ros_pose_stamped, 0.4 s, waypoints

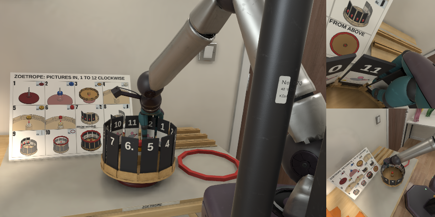R 521 301 106, 3 0 -100, 100 -9 3, 2, tips 15 37 125, 22 54 127, 4 53 124, -13 49 122, -28 50 109. Base. Camera -407 314 460, 96 -7 -26, -5 -100 8
pose: {position: {x: 0.5206, y: 0.3008, z: 0.1062}, orientation: {x: 0.739, y: 0.673, z: 0.011, w: 0.010}}
gripper: {position: 0.0018}
thumb: {thumb_x: 0.0147, thumb_y: 0.0369, thumb_z: 0.1251}
index: {index_x: 0.0216, index_y: 0.0545, index_z: 0.1267}
middle: {middle_x: 0.0044, middle_y: 0.0530, middle_z: 0.1244}
ring: {ring_x: -0.0130, ring_y: 0.0494, ring_z: 0.1222}
little: {little_x: -0.0278, little_y: 0.0501, little_z: 0.1094}
base: {forward: 0.0000, left: 0.0000, turn_left: 0.000}

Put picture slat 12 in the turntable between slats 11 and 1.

pose: {position: {x: 0.5206, y: 0.3009, z: 0.1060}, orientation: {x: 0.739, y: 0.673, z: 0.011, w: 0.010}}
gripper: {position: 0.0196}
thumb: {thumb_x: 0.0147, thumb_y: 0.0294, thumb_z: 0.1241}
index: {index_x: 0.0215, index_y: 0.0641, index_z: 0.1256}
middle: {middle_x: 0.0044, middle_y: 0.0622, middle_z: 0.1253}
ring: {ring_x: -0.0120, ring_y: 0.0612, ring_z: 0.1215}
little: {little_x: -0.0278, little_y: 0.0653, little_z: 0.1093}
